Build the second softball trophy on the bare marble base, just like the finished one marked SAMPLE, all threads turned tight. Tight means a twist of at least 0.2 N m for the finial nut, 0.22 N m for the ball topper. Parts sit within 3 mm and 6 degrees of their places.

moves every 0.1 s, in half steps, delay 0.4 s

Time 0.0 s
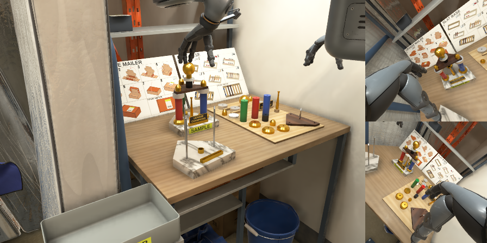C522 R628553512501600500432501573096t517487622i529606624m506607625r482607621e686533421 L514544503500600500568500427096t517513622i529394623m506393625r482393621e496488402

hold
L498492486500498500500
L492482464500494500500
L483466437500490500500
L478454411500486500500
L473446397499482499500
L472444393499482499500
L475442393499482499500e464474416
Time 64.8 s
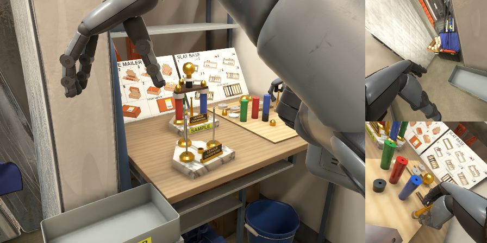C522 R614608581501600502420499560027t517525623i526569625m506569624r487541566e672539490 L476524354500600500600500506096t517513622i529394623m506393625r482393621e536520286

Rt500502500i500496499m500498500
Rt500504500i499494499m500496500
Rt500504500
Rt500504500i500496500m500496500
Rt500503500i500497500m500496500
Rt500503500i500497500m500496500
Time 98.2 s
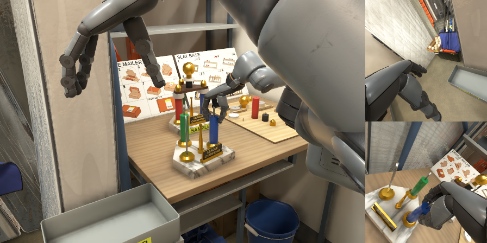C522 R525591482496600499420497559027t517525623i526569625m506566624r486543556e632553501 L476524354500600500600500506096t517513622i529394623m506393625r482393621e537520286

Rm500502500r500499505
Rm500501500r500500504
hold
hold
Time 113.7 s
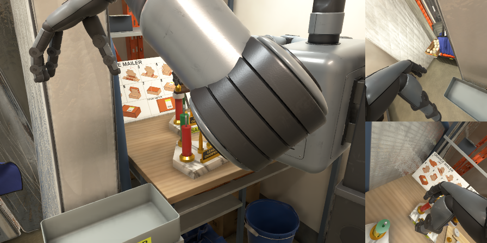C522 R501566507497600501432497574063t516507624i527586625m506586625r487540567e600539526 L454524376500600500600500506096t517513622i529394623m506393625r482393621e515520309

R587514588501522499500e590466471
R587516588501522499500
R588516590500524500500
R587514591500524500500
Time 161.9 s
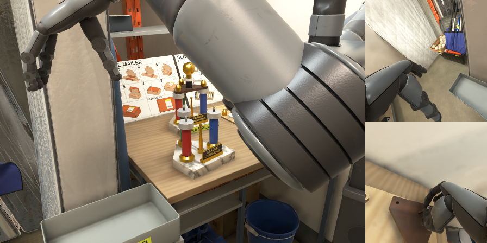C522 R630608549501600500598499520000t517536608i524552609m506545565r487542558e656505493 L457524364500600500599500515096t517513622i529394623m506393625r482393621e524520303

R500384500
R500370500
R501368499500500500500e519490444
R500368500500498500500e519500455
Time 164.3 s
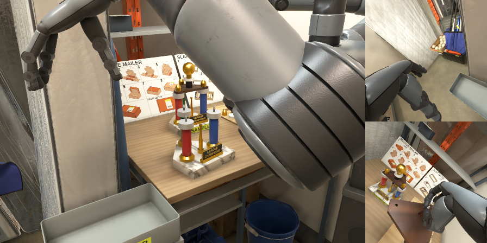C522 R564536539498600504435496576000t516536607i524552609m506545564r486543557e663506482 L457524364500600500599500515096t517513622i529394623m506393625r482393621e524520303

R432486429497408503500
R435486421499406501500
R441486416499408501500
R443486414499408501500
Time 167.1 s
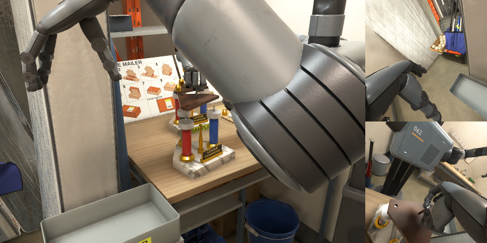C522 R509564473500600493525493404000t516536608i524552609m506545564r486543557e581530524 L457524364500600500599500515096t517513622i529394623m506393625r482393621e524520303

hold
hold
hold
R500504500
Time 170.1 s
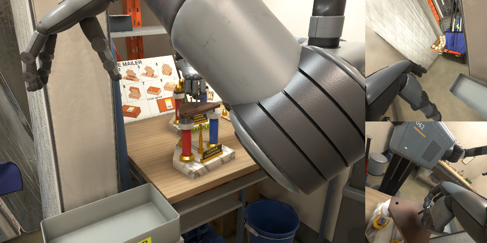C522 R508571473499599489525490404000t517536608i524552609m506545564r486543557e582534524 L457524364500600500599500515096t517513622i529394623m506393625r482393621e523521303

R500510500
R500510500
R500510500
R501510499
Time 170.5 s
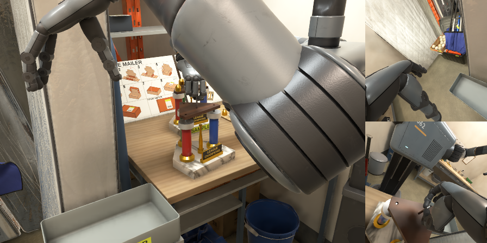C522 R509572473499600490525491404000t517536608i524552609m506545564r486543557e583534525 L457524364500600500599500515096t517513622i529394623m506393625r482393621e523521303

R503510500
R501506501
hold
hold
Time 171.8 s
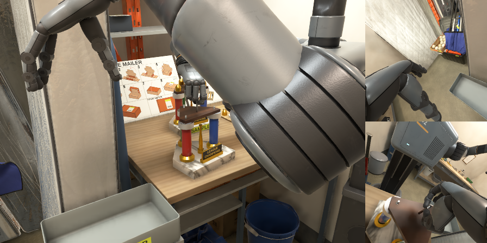C522 R509575473499600490525491404000t517534608i524553609m506545564r486543557e583536525 L457524364500600500599500515096t517513622i529394623m506393625r482393621e523521303

Rm500499507r500499505
Rm500500506r500499505
Rr500499505
R500496500
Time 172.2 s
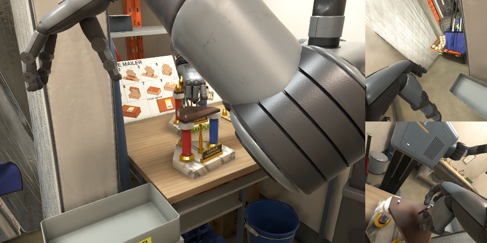C522 R509575473499600490525491404009t517528608i525563609m506544567r487542560e583536525 L457524364500600500599500515096t517513622i529394623m506393625r482393621e523521303

R500480500m500500501
R501460504
R508444517500504500500
R514442533500508500500e524470505
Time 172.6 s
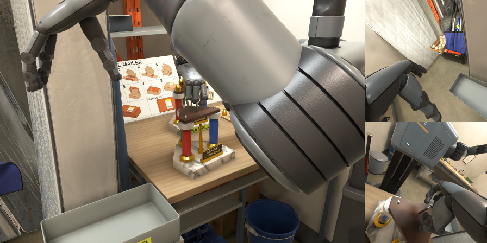C522 R509575473499600490525491404011t517527608i526565609m506544574r487540565e583536525 L457524364500600500599500515096t517513622i529394623m506393625r482393621e523521303

R520460555500514500500e544476509
R527482570501518499500e552484509
R527498565501516499500
R518502549501512499500
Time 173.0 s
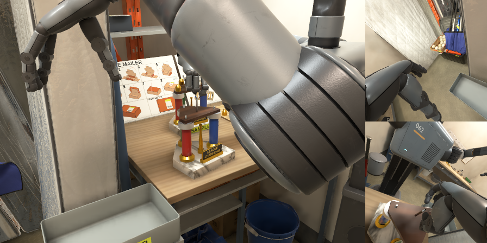C522 R510566476498600490523491403011t517527608i526565609m506544575r487540567e584533525 L457524364500600500599500515096t517513622i529394623m506393625r482393621e523521303

R507504526
R502502509
hold
hold
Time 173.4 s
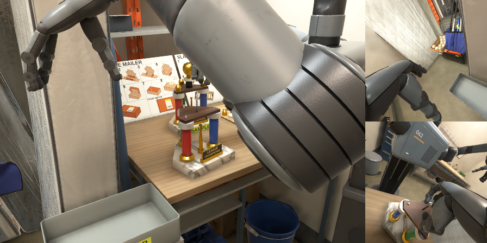C522 R515562489498600491512491401011t517527608i526565609m506544575r487540567e594529527 L457524364500600500599500515096t517513622i529394623m506393625r482393621e524520303

hold
Rt500498504i500504506m500500505
Rt500487512i501517514m500502521
Rt500476515i503531514m500523541
Rt501469511i503531508m500555543
Rt501473503i502523500m500554528
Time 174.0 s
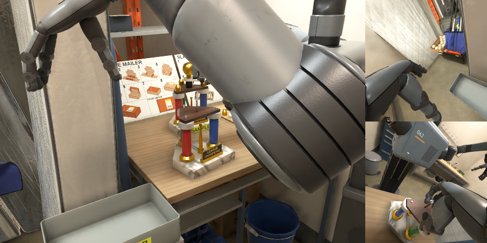C522 R516563491498600491510492401011t517527608i526565609m506544575r487540567e596529527 L457524364500600500599500515096t517513622i529394623m506393625r482393621e524520303

Rm500541508
Rt500492498m500519500
hold
hold
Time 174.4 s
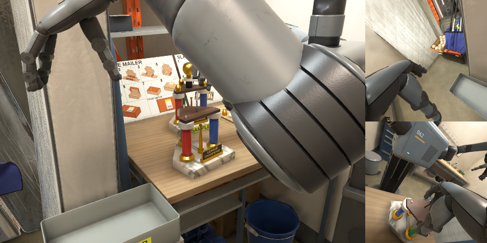C522 R516563491498600492510492401059t517504623i528595625m506564616r487540567e596529527 L457524364500600500599500515096t517513622i529394623m506393625r482393621e524520303

hold
hold
hold
hold
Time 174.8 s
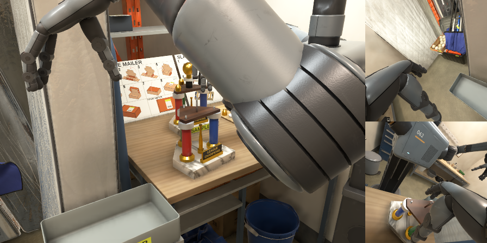C522 R516563491498600491510492401096t517488622i529606623m506606625r487540567e596529527 L457524364500600500599500515096t517513622i529394623m506393625r482393621e524520303

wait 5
R509502524500508500500t500505501i500497501m500499499
R520506555500514500500t500513502i499488502m500493500
R533510586501520499500t500517502i498483502m500488500
R544514609501526499500t500514500m500488500e559492500
R546514621501530499500t500511500i499490500m500488500e564492495
R546514621501532499500t500511500i499491500m500488500e553494495
R547516622503530497500t499510500i499490499m500488500e543496493
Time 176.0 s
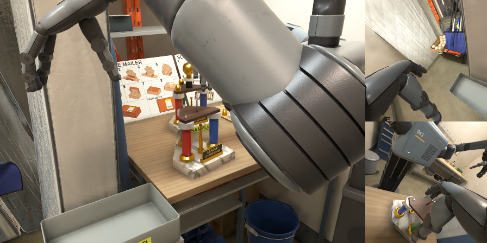C522 R517563496498600492505492400094t517493623i529602624m506605624r487540567e600529527 L457524364500600500599500515096t517513622i529394623m506393625r482393621e524520303

R546516624504530499500i499490500m500488500
R546516624504530499500i500496500m500489500
R545514622503530497500t500502500i500495500m500495500
R546516621503530497500t500503500m500496500
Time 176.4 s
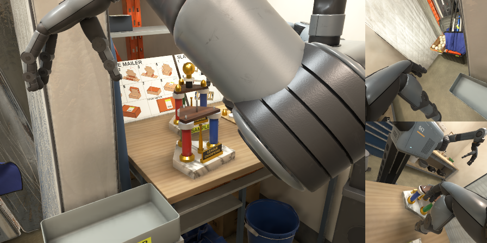C522 R526566518497600493486492401065t517507624i527587625m506591625r487540567e613528527 L457524364500600500599500515096t517513622i529394623m506393625r482393621e524520303

R542520616503530497500t500503500e486504502
R537536602504524499500i500498500m500498500
R529554582504520499500t501507499i500496499m500496499r500500498
R519578556501514499500t500501500i500501500m500499500r500499500
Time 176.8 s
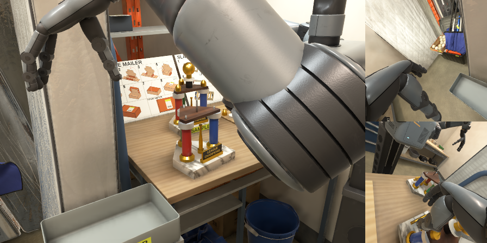C522 R538570549497600495462495408044t516516624i526577625m506576625r487540567e617529526 L457524364500600500599500515096t517513622i529394623m506393625r482393621e524520303

R510598534501508499500i500501500m500501500r500500501
R502616517503504500500r500500501
R498618504m500501500e487538501
R500598500
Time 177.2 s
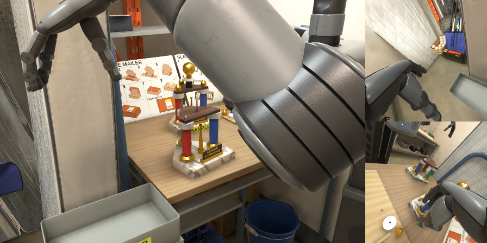C522 R546576569497600497446496416039t517519624i526573625m506574625r487540567e613532527 L457524364500600500599500515096t517513622i529394623m506393625r482393621e524520303

R500566500
R499536499
hold
hold
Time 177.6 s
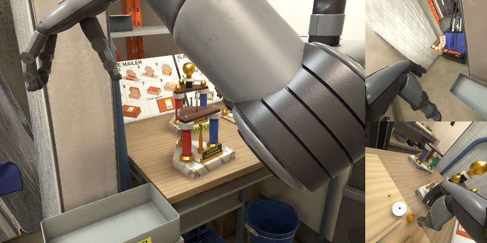C522 R548598576498600498441497419037t517520624i526574625m506574624r487540567e609541527 L457524364500600500599500515096t517513622i529394623m506393625r482393621e524520303

hold
hold
hold
R499520499
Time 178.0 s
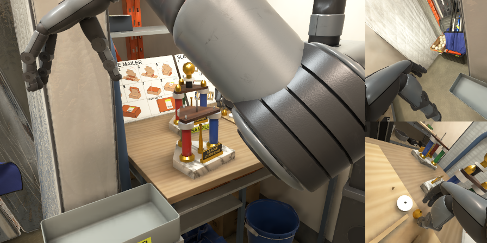C522 R549611576498600498441497419038t517520624i526574625m506574624r487540567e607545527 L457524364500600500599500515096t517513622i529394623m506393625r482393621e524520303

R499540499
R499546499
R500538500
R501522501
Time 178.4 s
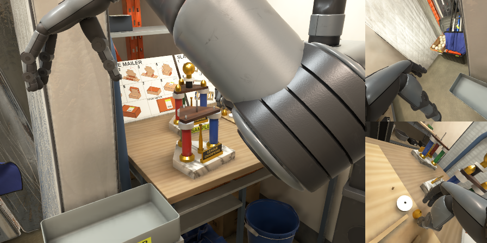C522 R549611576498600499441497419038t517520624i526574625m506574624r487540567e607545527 L457524364500600500599500515096t517513622i529394623m506393625r482393621e524520303

hold
hold
hold
R500500500
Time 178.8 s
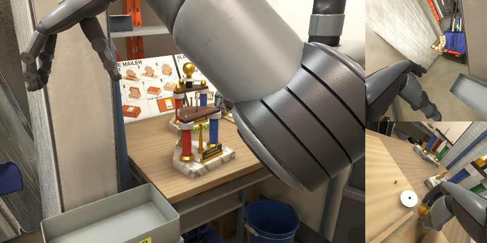C522 R548619576498600498441497419038t517520624i526574625m506574624r487540567e605549527 L457524364500600500599500515096t517513622i529394623m506393625r482393621e524520303

hold
Rt500505500i500495500m500495500
hold
Rt500505500m500495500
Rt500505500i500495500m500495500
Rt500504500m500495500
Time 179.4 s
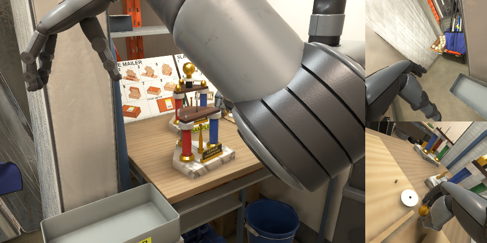C522 R548620576498600499441497419037t517520624i526573625m506574624r487540567e604549527 L457524364500600500599500515096t517513622i529394623m506393625r482393621e524520303

Rt500504500i500495500m500495500
Rt500504500i500495500m500495500
Rt500499500i500499500m500495500
Rt500501500i500499500m500499500
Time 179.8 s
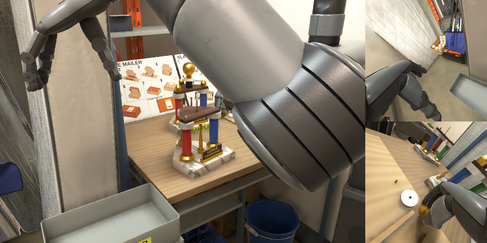C522 R548620576498600499441497419024t517526624i525567625m506567624r487540567e604549527 L457524364500600500599500515096t517513622i529394623m506393625r482393621e524520303

Rt501507498i500497499m500499499r500500499
Rt501512497i500495498m500498498r500500497
Rt501510498i500496499
R500486500t501509498i500495499m500496499r500500497
R500460500r500500497
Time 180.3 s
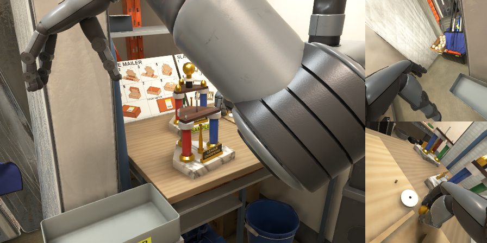C522 R548620576498600499441497419020t517526624i525564625m506562625r487540567e604549527 L457524364500600500599500515096t517513622i529394623m506393625r482393621e524520303

R500424500r500500497
R501392499i500494498r500500497e524452505
R500374497e520442504
R500368497r500501497
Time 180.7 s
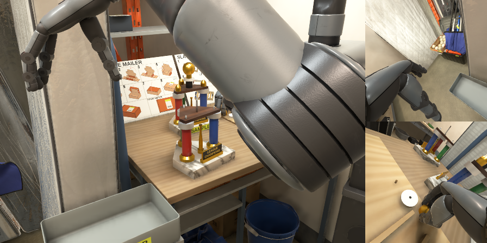C522 R548620576498600499441497419018t517529623i525565625m506563624r487540564e605549527 L457524364500600500599500515096t517513622i529394623m506393625r482393621e524520303

R497374494499498499500t501510497m500496498
R491388484499494499500t501511497i499493498m500495498r500501498
R480410467499486499500t501513496r500501498
R470434444499478501500t501512497
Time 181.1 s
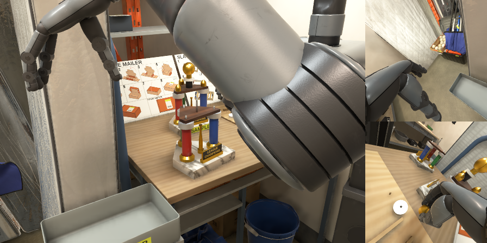C522 R548598576497600499441498419017t517529623i525564625m506562625r487540560e610539527 L457524364500600500599500515096t517513622i529394623m506393625r482393621e524520303

R456460420499468501500m500495498r500501499e499482499
R444482402500460500500
R438498391500456500500
R435504386499454499500
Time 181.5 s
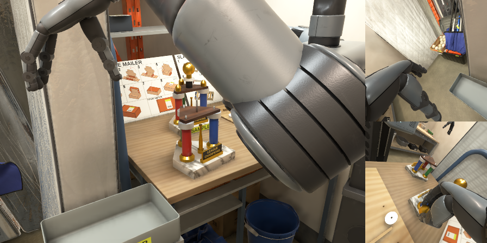C522 R546574572498600498445498416017t516530623i525564624m506562624r487542557e611531527 L457524364500600500599500515096t517513622i529394623m506393625r482393621e523520303

R434504384499454499500e456508502
R434502384499454501500e450502499
R437504384499454501500
R437504384499454501500
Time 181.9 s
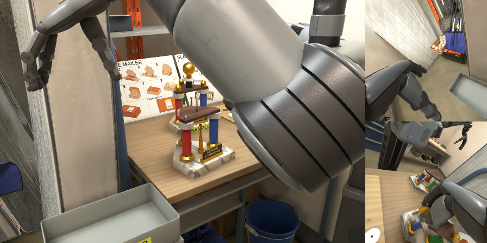C522 R535568552498600498471498404017t516530623i525564624m506562624r486542556e609529527 L457524364500600500599500515096t517513622i529394623m506393625r482393621e524520303

R435502386499454501500
R435504386500454500500e412506481
R435504386500456500500e402500473
R436502390500456500500e404500464
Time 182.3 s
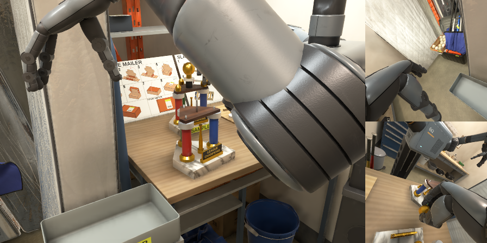C522 R520569526499600497506497400017t516530623i525564624m506562624r486542556e598531527 L457524364500600500599500515096t517513622i529394623m506393625r482393621e524520303

R447502404499462501500
R460504428499472501500
R476502457500482500500e464488476
R492500483
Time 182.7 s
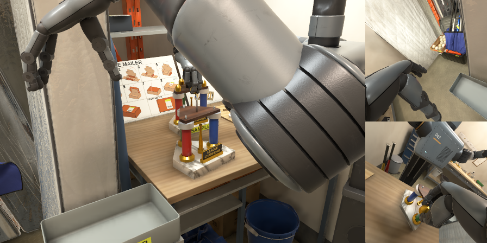C522 R506570501500600497539497408017t516530623i525564624m506562624r486542556e579533523 L457524364500600500599500515096t517513622i529394623m506393625r482393621e523520303

hold
hold
hold
hold
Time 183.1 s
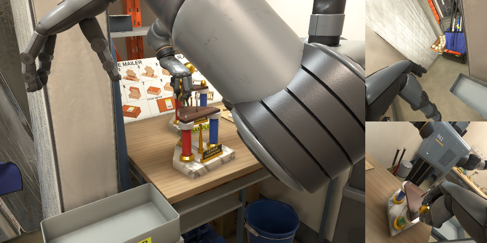C522 R497571486501600497558497419017t516530623i525564624m506562624r486542556e564532516 L457524364500600500599500515096t517513622i529394623m506393625r482393621e524520303

R505510509
R512520516
R511522515
R505516506
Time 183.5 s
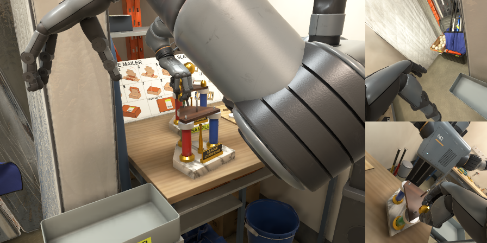C522 R497571485501600497559497420017t516530623i525564624m506562624r486542556e564531516 L457524364500600500599500515096t517513622i529394623m506393625r482393621e524520303

R500512500
R499510499
hold
hold
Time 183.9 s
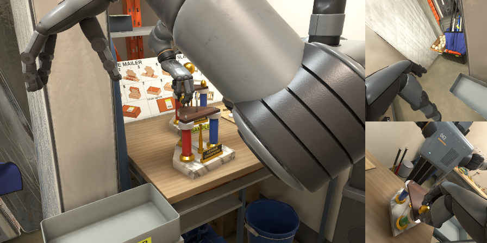C522 R498574487501600497559497419017t516530623i525564624m506562624r486542556e566533517 L457524364500600500599500515096t517513622i529394623m506393625r482393621e524520303

hold
R500500500
Rt502508498i500494498m500497498
R500504500
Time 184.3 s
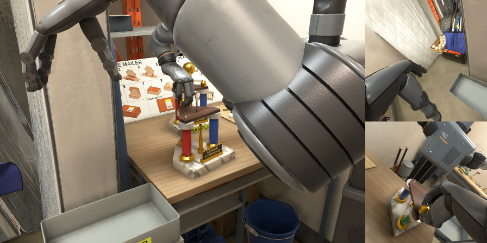C522 R498576487501600497559497419017t516530623i525564624m506562624r486542556e566534517 L457524364500600500599500515096t517513622i529394623m506393625r482393621e524520303

R500508500i500494499
Rm500497499
hold
R499502501t501510498i499493498m500495499
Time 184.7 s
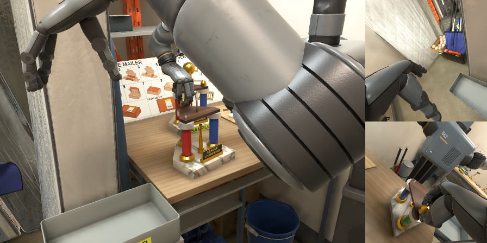C522 R498576487501600497559497420017t516530623i525564624m506562624r486542556e566534517 L457524364500600500599500515096t517513622i529394623m506393625r482393621e524520303

hold
R500502500499504501500t501511497i499492498m500494498
R499502501499524501500m500495498
R500502503500548500500t501512497
R500502503500576500500e564494531
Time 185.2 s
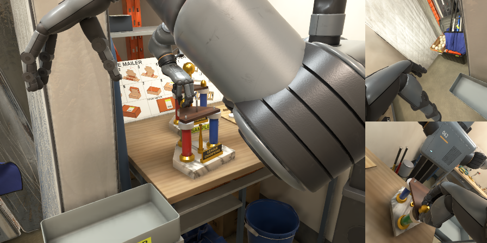C522 R498577487501600497559497420017t517530623i525564625m506562624r486542556e566535517 L457524364500600500599500515096t517513622i529394623m506393625r482393621e524520303

R501502501500596500500
R501502501500606500500
R501502501499608501500e605476525
R501502501499608501500
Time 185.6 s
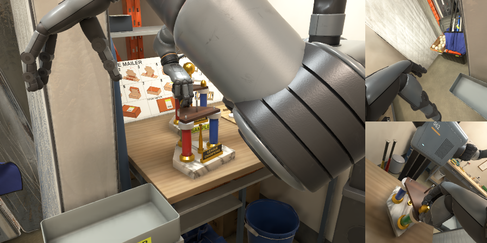C522 R498577487500600497538497408017t517530623i525564625m506562624r486542556e570535519 L457524364500600500599500515096t517513622i529394623m506393625r482393621e524520303

R500502503499606501500
R500504503499598501500
R500504503499592501500
R500504503499586501500
